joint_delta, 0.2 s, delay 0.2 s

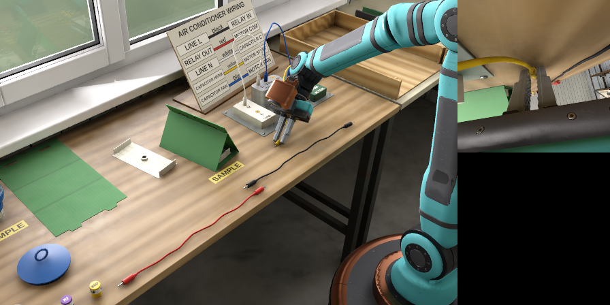R joints 19 3 126 44 81 -135, 544 -5 15, -9 76 -64, -99 -11 0, 10. Base. Camera -52 1072 885, 47 -65 -60, -81 -58 0

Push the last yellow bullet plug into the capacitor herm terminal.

R489458428393531557490 B500500500
